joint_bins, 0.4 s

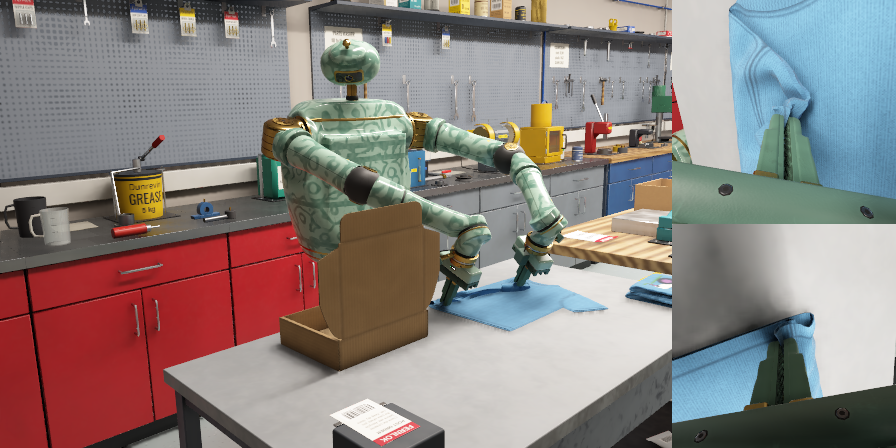R joints 76 -7 -108 48 134 -97 -14, 419 20 26, -40 -4 -92, -91 -11 40, 3. L joints 80 26 -111 58 138 -108 -39, 453 266 39, -49 11 -86, 84 -20 -51, 3. Torso joints 386. Base. Camera 1516 -1028 525, -82 54 -19, 55 83 -4

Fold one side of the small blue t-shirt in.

126 125 128 120 130 124 126 13 123 122 129 115 129 124 121 13 128 128 128 128
